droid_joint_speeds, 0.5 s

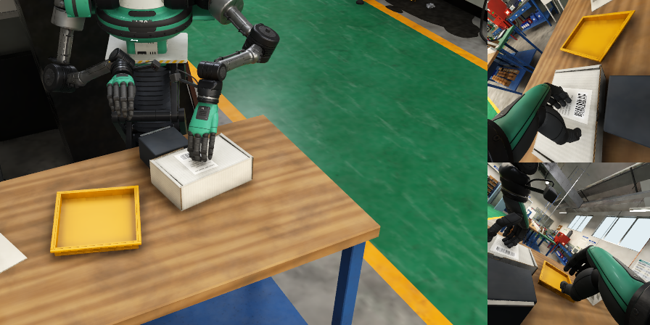R joints 23 16 -43 123 -32 -63 48, 526 -16 1006, 70 6 -71, 71 6 71, 21, tips 15 29 124, 21 65 126, 4 65 125, -12 65 121, -27 67 109. L joints 72 38 -60 79 60 -73 17, 623 183 948, -13 4 -99, -94 30 14, 56, tips 15 -10 124, 21 -82 125, 4 -82 125, -12 -83 122, -27 -85 109. Torso joints 267. Base. Camera 2150 194 1973, -82 6 -57, 6 100 2

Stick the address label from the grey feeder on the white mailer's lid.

[-0.01, 0.00, 0.00, 0.00, 0.00, 0.00, 0.00, 0.78, 0.000, 0.000, 0.000, 0.000, 0.000, 0.000, 0.000, 0.000, 0.000, 0.000, 0.000, 0.000, 0.000, 0.000, 0.000, 0.06, 0.02, 0.01, -0.25, 0.19, 0.08, -0.40, 0.40, 0.000, 0.000, 0.000, -0.001, 0.001, 0.002, 0.000, 0.000, 0.000, 0.000, 0.000, 0.000, 0.000, 0.000, 0.000, 0.001, 0.000, 0.000, 0.000]
